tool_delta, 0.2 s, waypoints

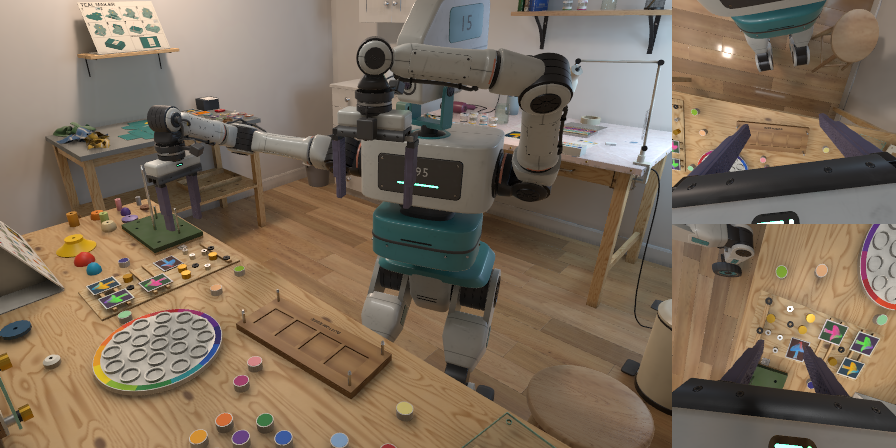R -404 489 1081, 0 100 0, -57 0 -82, 73. L 64 341 845, 0 100 0, 90 0 -44, 128. Base. Camera 617, -1 43 90, 100 3 0

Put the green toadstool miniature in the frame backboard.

R500499500499500500500 L501500500500500500500 B524501527
